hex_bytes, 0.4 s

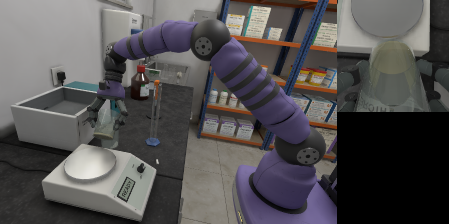R -175 320 550, -3 89 -45, -100 1 7, 56, tips 19 -35 146, 18 36 146, -18 31 146, -18 -33 146. Camera 448, 5 41 91, 99 -11 0

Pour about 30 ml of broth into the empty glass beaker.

7F180381E7F09D87F5ACD800800800800800800800800800800800800
